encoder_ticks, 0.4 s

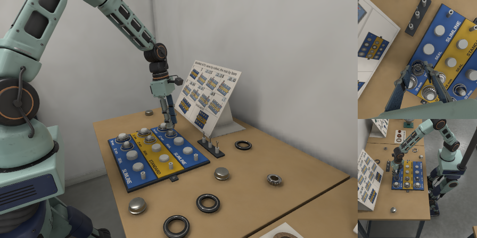R joints -34 34 -14 105 0 39 68, 504 156 69, 10 -11 -99, -71 -70 1, 40. Torso joints 392. Base. Camera 188 -591 435, 39 83 -40, 89 -45 -6
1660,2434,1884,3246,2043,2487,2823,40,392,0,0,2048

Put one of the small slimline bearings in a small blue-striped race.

1661,2439,1886,3247,2046,2480,2822,30,392,0,0,2048
